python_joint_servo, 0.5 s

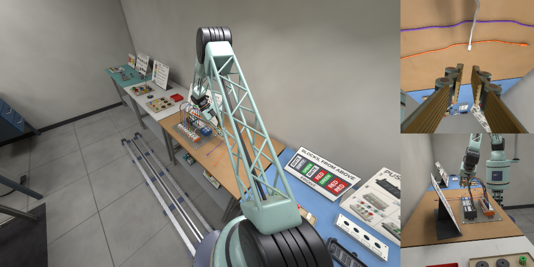R joints 7 60 88 -31 71 -1, 702 -249 131, -57 -42 -71, 33 -91 26, 18. Torso joints 228. Base. Head -20 44. Camera 57 182 861, 67 -25 -70, -34 -94 0
arm.servo_j([0.124, 1.044, 1.536, -0.537, 1.244, -0.015])
arm.gripper.move(0.018)
torso.move(0.228)
base.move(0.000, 0.000, 0.000)
head.move(-0.351, 0.769)

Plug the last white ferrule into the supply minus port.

arm.servo_j([0.214, 1.140, 1.439, -0.469, 1.302, -0.330])
